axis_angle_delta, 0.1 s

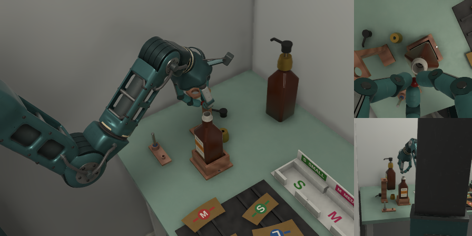R 497 226 246, 22 12 -97, -62 -75 -23, 7, tips 0 -10 152, 12 7 151, -10 6 152. Base. Camera 359 -488 872, 7 73 -68, 97 -20 -11

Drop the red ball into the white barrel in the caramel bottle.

position: 0.8 -0.5 -0.5; rotation: -0.34 0.63 -0.70 0.7; gripper: 0.0; thumb: 0.0 0.6 -0.3; index: -0.8 -0.5 -0.5; middle: 0.9 -0.5 -0.5
base: 0.0 0.0 0.0
